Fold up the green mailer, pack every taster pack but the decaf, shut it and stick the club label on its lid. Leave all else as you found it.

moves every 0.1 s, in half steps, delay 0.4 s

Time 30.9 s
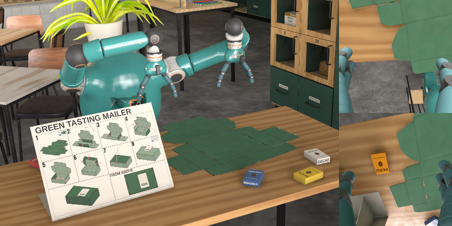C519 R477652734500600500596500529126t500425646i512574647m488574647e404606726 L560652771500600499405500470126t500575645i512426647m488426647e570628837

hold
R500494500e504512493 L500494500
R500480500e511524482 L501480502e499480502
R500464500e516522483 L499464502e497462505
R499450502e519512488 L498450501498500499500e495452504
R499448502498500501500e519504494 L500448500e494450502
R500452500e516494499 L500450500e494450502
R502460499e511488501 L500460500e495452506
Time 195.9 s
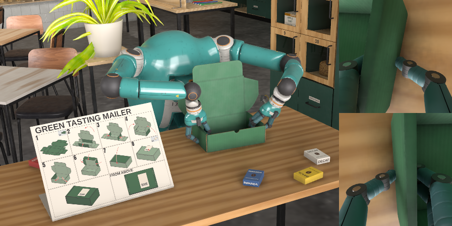C519 R516698723509596526595484527003t500494644i512515646m488514645e437632707 L578698741459588522587531539005t500505644i512484645m488482642e624643799

L492500500493506483500
L492502502491502490500
L496502501492500500500
L498502501492500509500
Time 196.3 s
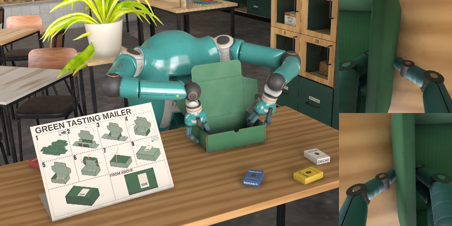C519 R516698723508596526595484528003t500494644i512515646m488514645e437631707 L578697741477595520593515534004t500504644i512483644m488483644e623640797

L498502499493498512500
L498502499493498512500
L498500499i500517494m500509497
hold
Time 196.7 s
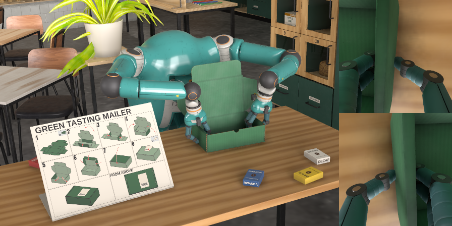C519 R516698723508596526595484528003t500494644i512515646m488514645e437631707 L578697741481597515594513533003t500504644i512484644m488483644e625640799

hold
R500508500t500514494i500488496m500486494
R500502500500500500500t500505498i500496499m500495498
R502502499t500499500i500501500m500501500
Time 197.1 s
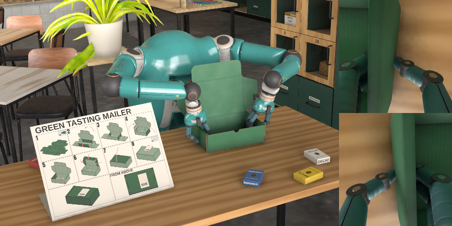C519 R516698723508596526595484528003t500494644i512515646m488514645e437631707 L578697741475596512592520534004t500504644i512483645m488482644e626641802

R502500499t500498500i500502500m500502500
R502498499t500497500i500503500m500503500
R500490500t500497499i500504500m500504500
R501458498t500482499i500512500m500513500
R503422497500502500500t500471499i500520500m500521501
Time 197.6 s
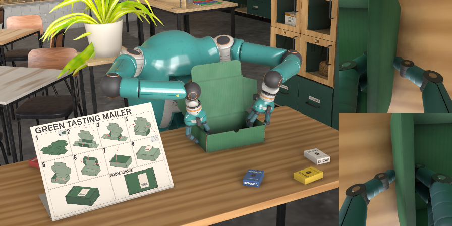C519 R516698723508596526595484528007t500491645i512516646m488516646e437631707 L578697741475596512592520534003t500503644i512483645m488482644e626641802

R508404493502504499500t500469500i500524500m500524501 Li500519493m500511496
R516408491505506494500t500482500i500516500m500516500e499460502
R543430489515516479500t500493501i500507500m500506500e494482502
R569454487525526465500i500501500e494510500 Le500496500
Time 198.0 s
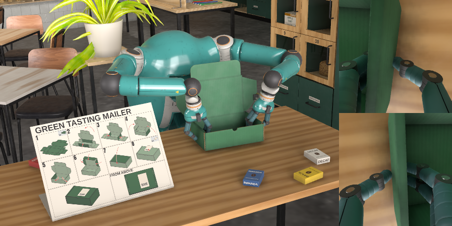C519 R516689723509596526595484527034t500476645i512527646m488527646e437627707 L577697741475596512592520534003t500503643i512483645m488481645e626641802

R583476485533532457500e489538499
R592484485534536452500e489548499
R592490485531536451500
R592488487531536451500
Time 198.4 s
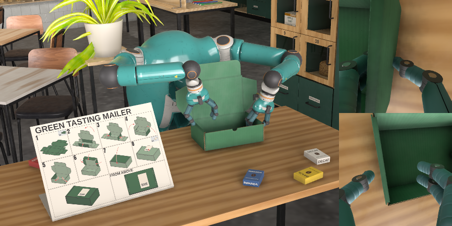C519 R525673721525591533594469514067t500458645i512541646m488542646e436624707 L577697741475596512592520533003t500503643i512483645m488481645e626640801

R590490487531536451500
R593494491533536450500
R593494491532534453500
R591498496527532456500e535574512
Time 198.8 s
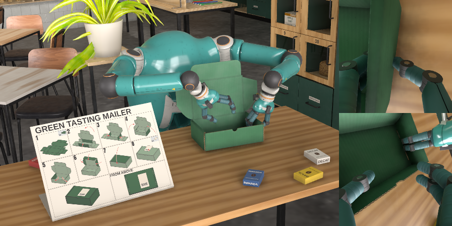C519 R546669718563567540577439480066t500458646i512541646m488541646e436635707 L578697741475596512592520533003t500503643i512483645m488481645e626640801

R583506506518522470500
R572512516510512484500
R563516523
R554516521
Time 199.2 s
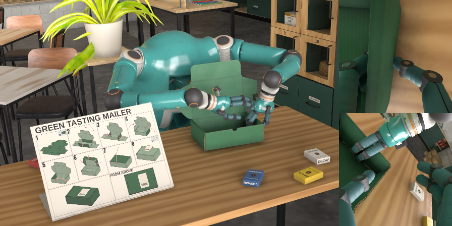C519 R566667716589532533545426450066t500458646i512541646m488541646e441651709 L578697741475596512592520533003t500503643i512483645m488481645e626640802

R531512514 Lt500478486m500512495
hold
R500502500
hold
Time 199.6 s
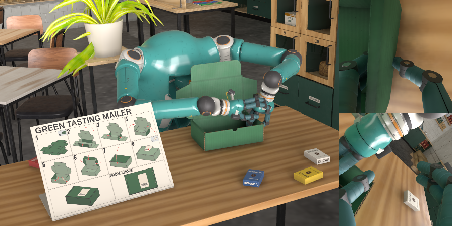C519 R580669719592525529538426444066t500458646i512541646m488541646e452656710 L578697741475596512592520533003t500503643i512483645m488481645e626640801

Lt500480488i500515495m500510496
Lt500484492i500511497m500507498
Lt500487494i500509498m500505499
Lt500489494i500507498m500503499
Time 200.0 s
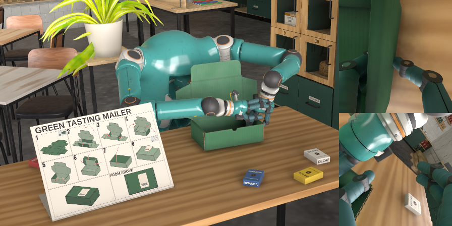C519 R582670720592525529537426444066t500458646i512541646m488541646e453657711 L578697741475596512592520533003t500503643i512482645m488481644e626640801

Lt500493496m500501499
Lt500496498i500505499m500499500
Lt500497499
Lt500496498
Lt500497499i500505499
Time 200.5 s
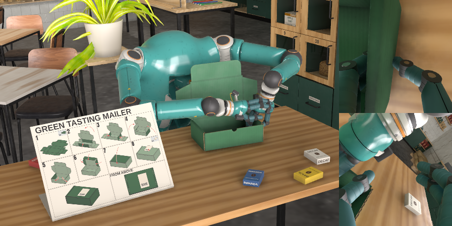C519 R582670720592525529537426444066t500458646i512541646m488541646e453657711 L578697741475596512592520533005t500502644i512481646m488479645e626640801

Lt500495498i500506498m500501499
L499500502m500501500
hold
hold
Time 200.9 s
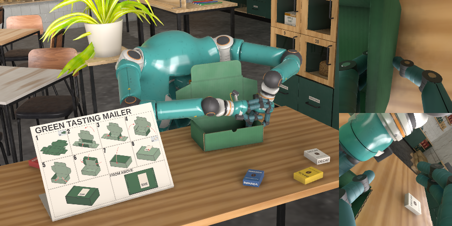C519 R582670720592525529537426444066t500458646i512541646m488541646e453657711 L578697741475596512592520533007t500504645i512481646m488479645e626640802

hold
R498506501
R498512501 Li500506499
R499516502
R499516502
R500516500
